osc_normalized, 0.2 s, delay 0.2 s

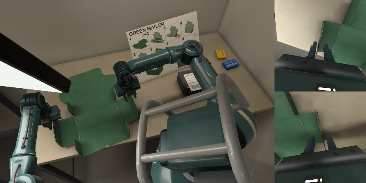R 449 -82 106, -1 -7 -100, -31 -95 7, 36. L 572 277 102, 3 6 -100, -34 -94 -7, 24. Base. Camera 20 175 857, 47 -33 -82, -65 -76 -7

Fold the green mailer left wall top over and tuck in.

[0.067, 0.248, 0.004, 0.011, -0.009, -0.147, -0.17, -0.250, 0.001, -0.013, -0.015, 0.000, -0.001, 0.77, 0.000, 0.000, 0.000]
